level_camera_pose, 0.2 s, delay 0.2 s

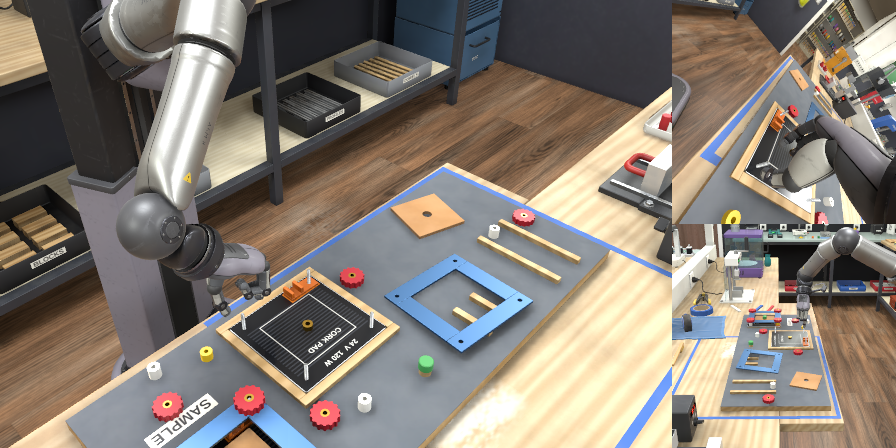R -122 587 593, 0 100 0, 81 0 59, 23, tips 13 15 104, 13 63 106, 5 37 62, -8 34 55. Camera 660, 0 61 79, 100 0 0
R469647398500600500581500559023t500500500i500500500m500500500r500500500

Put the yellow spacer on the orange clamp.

R462648391500600501600500493023i500501500r500500499
